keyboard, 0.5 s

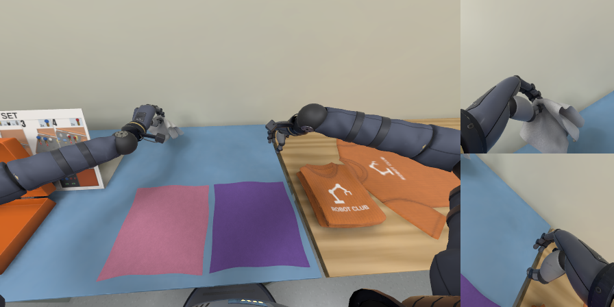R 178 418 452, -1 100 2, -19 -2 98, 44, tips 15 17 124, 24 77 125, 6 77 125, -10 40 66, -22 39 59. L -297 366 564, 5 66 75, -4 75 -66, 0, tips 15 -43 122, 23 -57 124, 6 -56 124, -10 -43 56, -22 -42 51. Base. Head -3 46. Camera 531, 0 72 70, 100 0 0

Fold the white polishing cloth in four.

L> d2 r6 w21 i1
